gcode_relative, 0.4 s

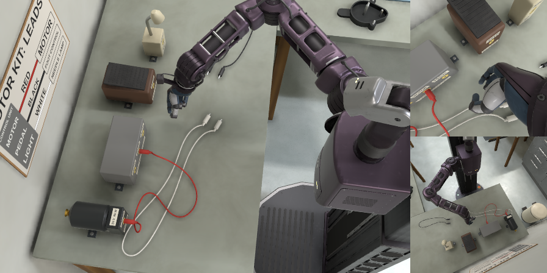R 529 -167 897, 9 71 -70, 36 -67 -65, 14, tips 14 21 90, 14 58 92, 5 37 63, -8 33 56, -18 33 50. Base. Camera 312 412 2079, 8 -41 -91, -99 -15 -3

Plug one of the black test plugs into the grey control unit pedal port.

G91 G1 X-34.2 Y-64.3 Z5.4 A-8.3 B-5.3 C12.4 S14.4
